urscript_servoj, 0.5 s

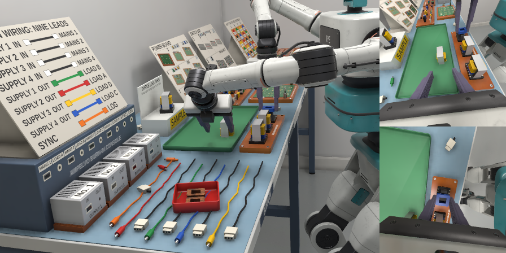R joints 125 30 -114 127 -68 69 14, 320 -99 64, 0 0 -100, -95 30 0, 41. L joints 95 40 -104 77 -36 69 -83, 498 85 62, -20 -70 -68, -96 27 1, 62. Torso joints 298. Base. Camera 546 1383 466, 3 -96 -29, -100 -1 -8
servoj([2.1757, 0.5218, -1.9943, 2.2147, -1.1925, 1.2038, 0.2478]) # right
rq_move(174) # right
servoj([1.6548, 0.6946, -1.8193, 1.3424, -0.6328, 1.1988, -1.4535]) # left
rq_move(132) # left
set_torso([0.298])
set_base([0.000, 0.000, 0.0000])

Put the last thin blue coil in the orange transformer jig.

rq_move(193) # right
servoj([1.5577, 0.6170, -1.7898, 1.3344, -0.5336, 1.1194, -1.5230]) # left
set_base([0.000, 0.000, -0.0001])
